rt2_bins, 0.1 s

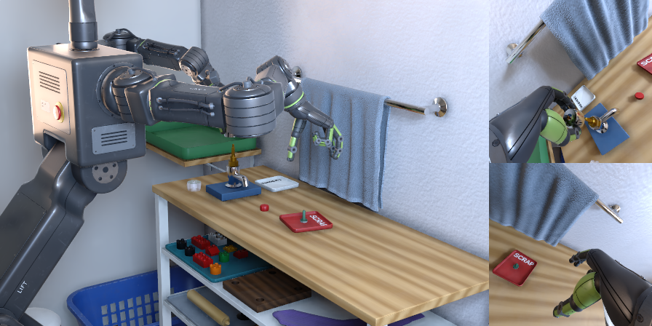R 420 -352 222, -1 1 -100, 94 -33 -1, 93, tips 15 -7 124, 24 101 125, 7 101 126, -10 40 66, -22 39 60. L 489 77 192, 0 2 -100, -98 21 0, 33, tips 15 -22 124, 24 -70 125, 6 -69 125, -10 -43 56, -22 -42 51. Base. Camera -692 -1605 681, 57 78 -28, 81 -59 0

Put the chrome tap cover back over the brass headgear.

0 128 128 128 128 128 128 10 128 128 128 128 128 128 128 128 128 128 128 128 128 128 128 128 126 124 128 128 128 208 128 128 128 128 128 128 128 128 128 128 128 128 128 128 128 128 128 128
